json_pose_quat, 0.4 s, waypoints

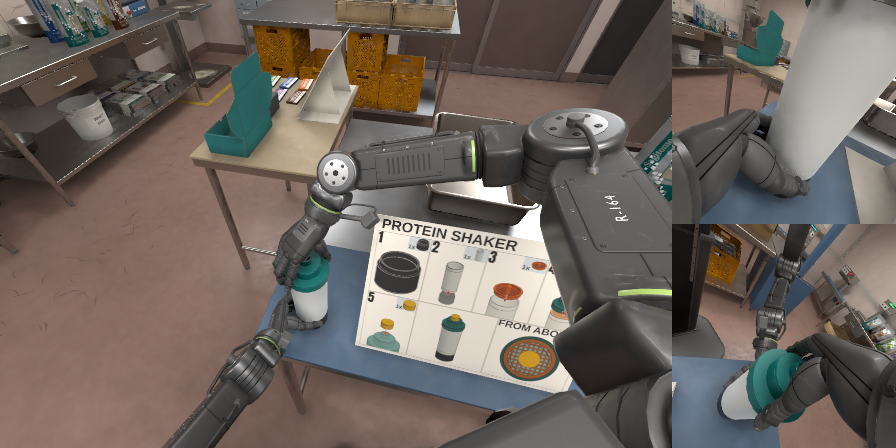R 444 -75 191, 0 -1 -100, -36 93 -1, 81, tips 13 -9 104, 18 88 105, 3 84 105, -11 80 102, -23 81 89. L 446 -71 35, 15 -85 -50, -99 -17 0, 65, tips 14 -1 104, 18 -78 106, 4 -79 105, -10 -77 102, -23 -76 91. Base. Camera 126 -26 663, 64 -22 -73, -32 -95 0
{"right": {"position": [0.444, -0.075, 0.191], "rotation": [0.001, 0.182, -0.983, 0.006], "gripper": 0.081, "thumb": [0.013, -0.009, 0.104], "index": [0.018, 0.088, 0.105], "middle": [0.003, 0.084, 0.105], "ring": [-0.011, 0.080, 0.102], "little": [-0.023, 0.081, 0.089]}, "left": {"position": [0.446, -0.071, 0.035], "rotation": [0.323, 0.662, -0.557, 0.383], "gripper": 0.065, "thumb": [0.014, -0.001, 0.104], "index": [0.018, -0.078, 0.106], "middle": [0.004, -0.079, 0.105], "ring": [-0.010, -0.077, 0.102], "little": [-0.023, -0.076, 0.091]}, "base": [0.000, 0.000, 0.000]}

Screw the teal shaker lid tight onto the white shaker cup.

{"right": {"position": [0.445, -0.074, 0.187], "rotation": [0.001, -0.203, -0.979, 0.004], "gripper": 0.067, "thumb": [0.014, 0.027, 0.106], "index": [0.017, 0.067, 0.109], "middle": [0.003, 0.073, 0.105], "ring": [-0.011, 0.075, 0.103]}, "left": {"position": [0.447, -0.072, 0.032], "rotation": [0.323, 0.664, -0.557, 0.382], "gripper": 0.050, "thumb": [0.012, -0.038, 0.099], "index": [0.018, -0.060, 0.106], "middle": [0.004, -0.068, 0.105], "ring": [-0.010, -0.071, 0.102]}}
